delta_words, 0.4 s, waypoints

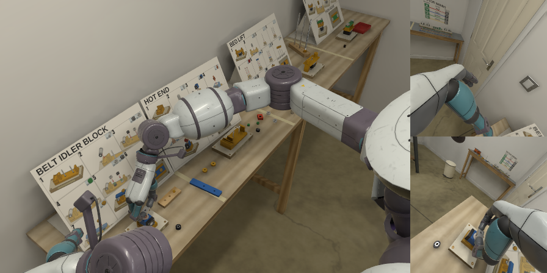R -185 934 720, 1 100 -1, -46 0 -89, 8, tips 24 37 133, 26 77 136, 9 55 85. L -287 593 348, -42 61 67, 74 -19 64, 119, tips 21 14 152, 30 -130 154, 6 -130 154. Base. Camera 1017, 0 65 76, 100 0 0

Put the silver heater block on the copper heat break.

R left 2 down 4 near 1 tipaway 0 close 3t501502500i500497499m500500500 L right 0 B500500500
